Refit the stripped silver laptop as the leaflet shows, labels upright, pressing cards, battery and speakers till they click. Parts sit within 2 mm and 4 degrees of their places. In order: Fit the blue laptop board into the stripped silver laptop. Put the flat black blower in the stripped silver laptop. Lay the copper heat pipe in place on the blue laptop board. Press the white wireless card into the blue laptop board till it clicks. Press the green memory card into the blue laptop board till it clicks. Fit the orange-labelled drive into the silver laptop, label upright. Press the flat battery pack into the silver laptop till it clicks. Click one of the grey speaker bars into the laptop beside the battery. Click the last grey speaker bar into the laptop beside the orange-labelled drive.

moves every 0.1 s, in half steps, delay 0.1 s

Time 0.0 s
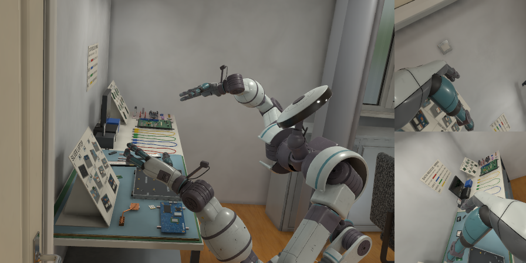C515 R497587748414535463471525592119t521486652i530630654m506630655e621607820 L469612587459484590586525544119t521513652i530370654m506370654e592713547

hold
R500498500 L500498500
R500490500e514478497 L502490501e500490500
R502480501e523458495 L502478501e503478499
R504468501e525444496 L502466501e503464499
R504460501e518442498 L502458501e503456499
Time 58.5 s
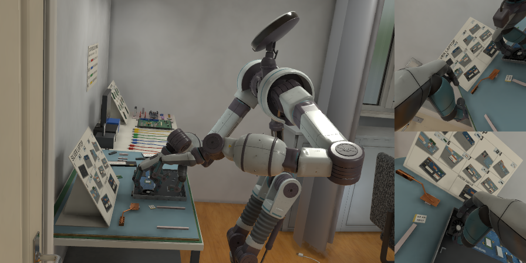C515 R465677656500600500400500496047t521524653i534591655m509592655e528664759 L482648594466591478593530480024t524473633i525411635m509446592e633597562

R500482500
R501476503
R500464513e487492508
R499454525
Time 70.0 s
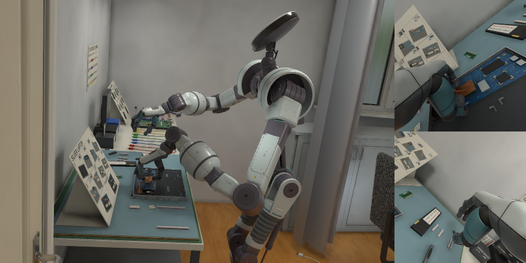C515 R440645774460591499414462465047t521525653i534591655m509592655e550616878 L462679683503600496599497512013t525466633i526419635m509445588e569661615

hold
L495502507500502500500
L491506514
L492508512499502502500
L496508505
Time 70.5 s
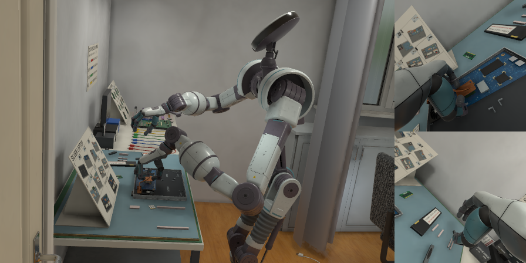C515 R440645774460591499414462465047t521525653i534591655m509592655e550616878 L462679684503600496599497511013t525466633i526419635m509445588e568662616

L500506500
hold
hold
hold
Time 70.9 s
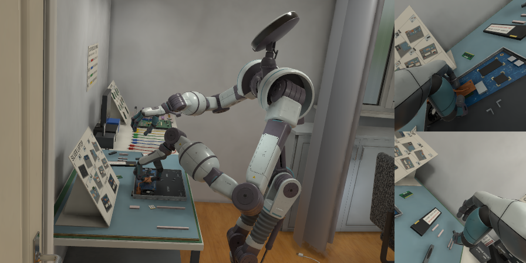C515 R440645774460591499414462465047t521525653i534591655m509592655e550616878 L461681685502600496599498511013t525466633i526419635m509445588e568662617

hold
L500504500
L501506498498502499500
L501510498
L501508498
L500510500
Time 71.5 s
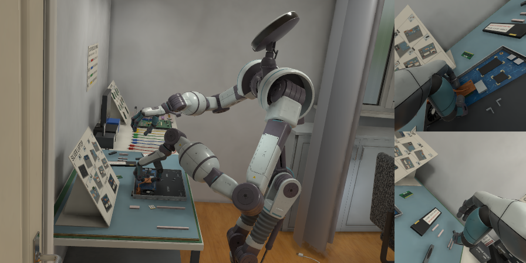C515 R440645774460591499414462465047t521525653i534591655m509592655e550616878 L461682684502600495599498510013t525466633i526419635m509445588e569662616

L500510500
hold
hold
hold
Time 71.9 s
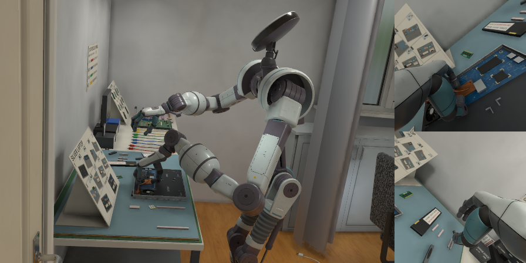C515 R440645774460591499414462465047t521525653i534591655m509592655e550616878 L461683684502600495599498510013t525466633i526420635m509445588e569662616

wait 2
L500500500
Lt500498499i500502499
Lt500499500i500501500
Lt500501500i500499500
hold
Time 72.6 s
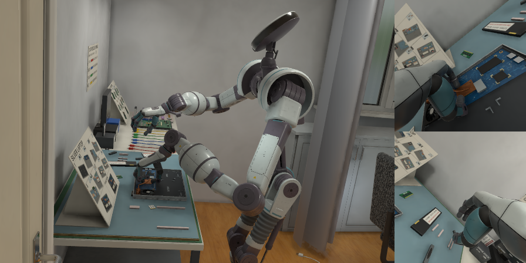C515 R440645774460591499414462465047t521525653i534591655m509592655e550616878 L461683684502600495599498510013t525466633i526420635m509445588e569662616

Lt500501500i500498500
Lt500502500
Lt500504501i499496500
Lt500506500i499492500m500500501
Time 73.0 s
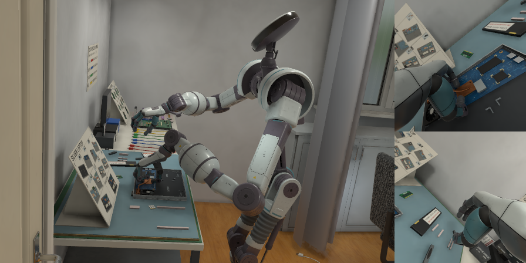C515 R440645774460591499414462465047t521525653i534591655m509592655e550616878 L461683684502600495599498510015t525468633i526418635m509445588e569662616

Li498492500m500500503
Lt499501499i499493500m500500504
L500498500i499496501
L500496500
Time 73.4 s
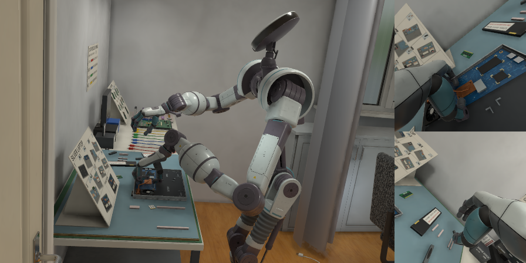C515 R440645774460591499414462465047t521525653i534591655m509592655e550616878 L461683684502600495599498510025t525473633i525410634m509446591e569662616

L500490500
L500482500i500502500
L499474497i500503500e488490492
L500462487
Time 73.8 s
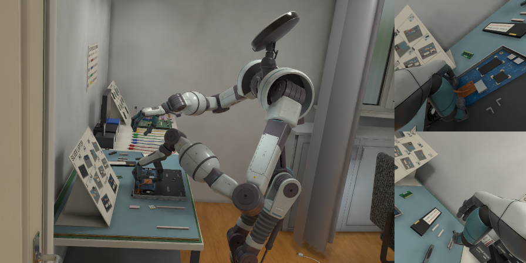C515 R440645774460591499414462465047t521525653i534591655m509592655e550616878 L461681684503600495599498510025t524472633i524408635m509445592e569662616

L501452473i500502500
L505456463
L505468462
L503480469
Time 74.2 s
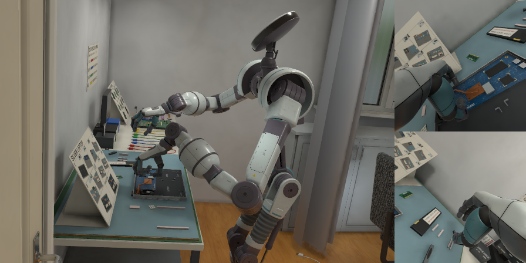C515 R440645774460591499414462465047t521525653i534591655m509592655e550616878 L462673680502600495599498510023t524472633i525411635m509445592e567659613

L501488479
hold
hold
hold
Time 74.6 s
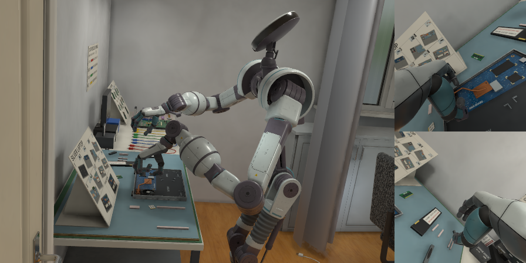C515 R440645774460591499414462465047t521525653i534591655m509592655e550616878 L462670675502600495599498510023t524472633i525412635m509445592e568657609

L503496492499500502500t500497500i501504500
L507494481500498506500t500499500i500502499
L512490466499496515500t500494499i501506498m500500498
L519488454498494523500t500499500i500501500m500500501
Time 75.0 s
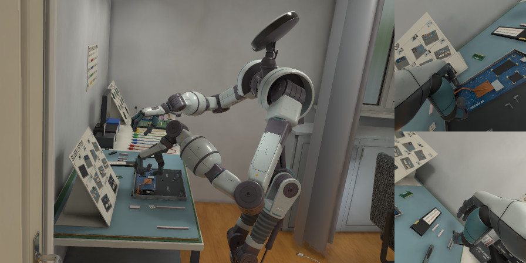C515 R439645774460591499414462465047t521525653i534591655m509592655e550616878 L462669674501600494599500510020t524470633i525414635m509445592e569657608

L524484439499492533500t500499500i500502500m500500501
L528484427498488540500t500495499i501506499m500500497e615482441
L532488416500486540500t500501500i500500501m500500501e625476441
L531494407502484535500t500501501i500497501m500500501e623472448
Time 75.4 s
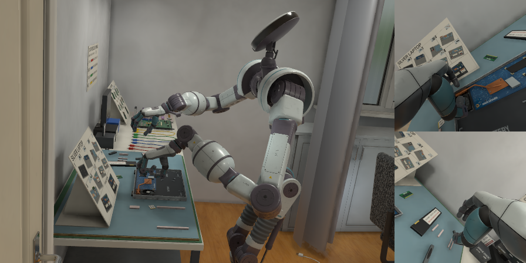C515 R439645774460592499414462465047t521525653i534591655m509592655e550616878 L466666662481598493597520516015t524467633i526418634m509445592e586655599

L530506398508480520500i499496501e604468454
L528510393510478501500
L523516400511480483500
L517522411510482472500
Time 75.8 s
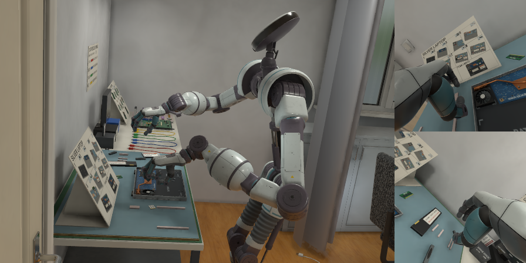C515 R440645774460591498415462465047t521525653i534591655m509592655e550616879 L471666643468595494590532529017t524468634i525416635m509446593e606648589

L512524426510484467500
L510524436508488467500
L509520450504492472500e478474477
L509514458504494478500
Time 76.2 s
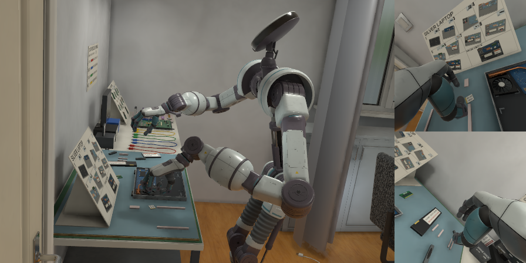C515 R440645774460591499414462465047t521525653i534591655m509592655e550616878 L475671627488599499591511540017t524468634i525416635m509445593e606642583

L506512472503496486500
L503508480501498492500
L501504492
hold
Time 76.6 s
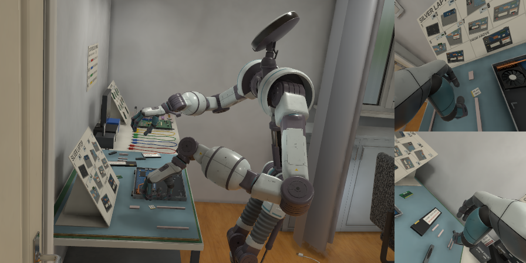C515 R440645774460591499414462465047t521525653i534591655m509592655e550616878 L477674621500600501590500543017t524468634i525416635m509445593e604639580

hold
hold
hold
L497506508
L493512519
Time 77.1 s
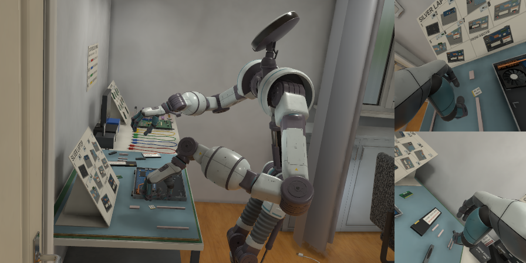C515 R440645774460591499414462465047t521525653i534591655m509592655e550616878 L477674621500600500590500543017t524468634i525416635m509446593e604638580

L485522537
L479530546500502500500
L480540544
L486540533
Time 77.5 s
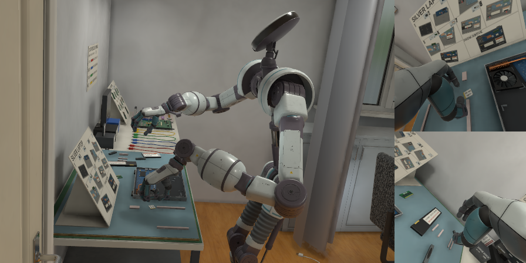C515 R440645774460591499414462465047t521525653i534591655m509592655e550616878 L474679628500600500591500542017t524468634i525416635m509445593e600643585

L493536519
L497526508
L500520500
L500514500
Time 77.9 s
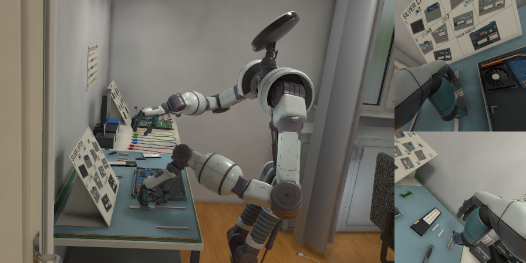C515 R440645774460591499414462465047t521525653i534591655m509592655e550616878 L472685631500600500591500542017t524468634i525416635m509446593e598648589

L500508500
hold
hold
L500504500i500499500
hold
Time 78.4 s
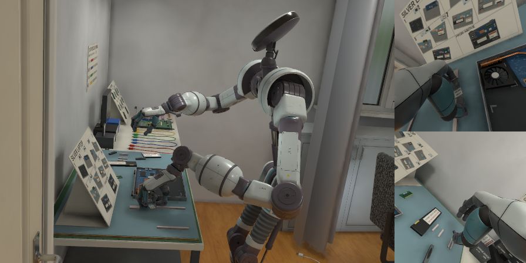C515 R440645774460591499414462465047t521525653i534591655m509592655e550616878 L472687631500600500591500542017t524468634i525416635m509445593e599648589

L500504500
Li500499501
L500504500
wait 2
Lt500496500i500502501
Lt500495500i500504501
hold
